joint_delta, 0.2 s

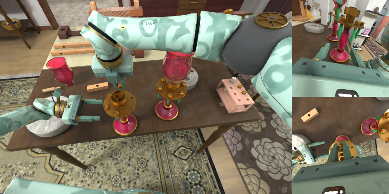R joints 100 -13 -98 71 -124 97 47, 459 142 229, 18 2 -98, 14 -99 1, 16. L joints 26 59 -52 83 -40 72 -140, 410 235 110, 16 -98 -11, -99 -17 0, 66. Torso joints 348. Base. Camera 136 9 600, 59 7 -80, 12 -99 0

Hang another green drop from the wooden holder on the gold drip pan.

R470498485496487476514484 B500500500
